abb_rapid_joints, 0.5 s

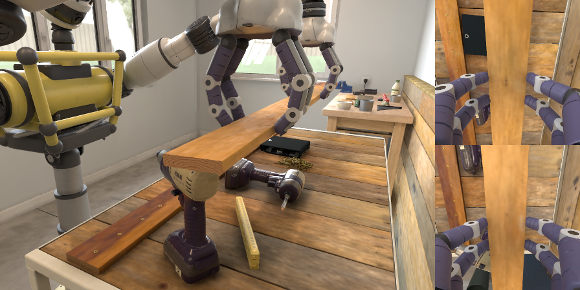R joints 119 23 -101 55 110 -103 39, 867 -315 1171, 5 0 -100, 99 -13 5, 80, tips 29 -55 234, 29 51 234, -29 51 234, -29 -55 234. L joints 118 2 -118 24 -55 101 13, 933 202 1169, 6 -2 -100, 99 -14 6, 80, tips 29 52 234, 29 -53 234, -29 -53 234, -29 53 235. Torso joints 528. Camera 977 -872 1289, -32 90 -30, 94 33 1
T_ROB_R: MoveAbsJ [118.6,23.5,-100.9,55.0,109.5,-102.7,38.9], vmax, fine, tool0;
T_ROB_R: g_MoveTo 80.1;
T_ROB_R: Set_thumb [29.1,-54.8,233.9];
T_ROB_R: Set_index [29.5,50.9,234.5];
T_ROB_R: Set_middle [-29.5,50.7,234.2];
T_ROB_R: Set_ring [-29.5,-54.9,234.1];
T_ROB_L: MoveAbsJ [117.6,1.6,-117.8,24.2,-55.0,101.3,12.6], vmax, fine, tool0;
T_ROB_L: g_MoveTo 80.0;
T_ROB_L: Set_thumb [29.5,52.5,234.2];
T_ROB_L: Set_index [29.5,-53.1,234.1];
T_ROB_L: Set_middle [-29.5,-52.8,234.2];
T_ROB_L: Set_ring [-29.5,52.9,234.5];
Set_torso [528.0];

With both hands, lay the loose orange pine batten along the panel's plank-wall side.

T_ROB_R: MoveAbsJ [114.4,24.5,-103.1,57.4,101.0,-88.3,39.2], vmax, fine, tool0;
T_ROB_R: g_MoveTo 65.2;
T_ROB_R: Set_thumb [29.1,-27.4,227.5];
T_ROB_R: Set_index [29.5,10.1,222.4];
T_ROB_R: Set_middle [-29.5,9.9,222.4];
T_ROB_R: Set_ring [-29.5,-13.9,223.1];
T_ROB_L: MoveAbsJ [113.1,1.4,-118.2,25.3,-59.3,85.7,13.0], vmax, fine, tool0;
T_ROB_L: g_MoveTo 65.2;
T_ROB_L: Set_thumb [29.5,24.5,227.0];
T_ROB_L: Set_index [29.5,-13.4,223.3];
T_ROB_L: Set_middle [-29.5,-13.1,223.3];
T_ROB_L: Set_ring [-29.5,12.7,223.1];
